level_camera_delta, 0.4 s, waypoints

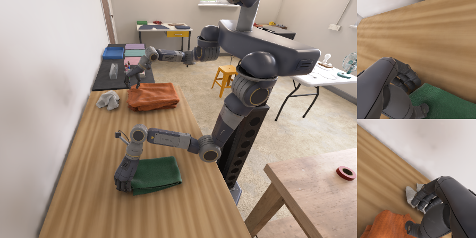R -271 524 979, -9 100 -2, -97 -9 -21, 30, tips 15 25 124, 21 69 125, 4 69 125, -12 70 122, -27 71 109. L -200 681 411, 3 100 6, 49 -7 87, 36, tips 15 -21 124, 21 -72 125, 4 -73 126, -13 -73 122, -28 -75 110. Base. Camera 1507, 2 62 78, 100 -4 0

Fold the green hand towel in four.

R500500500500500500499t500500500i500501500m500500500r500499500l500500500 L501500502500500500489t500494500i500506500m500507500r500508500l500507500 B500500500
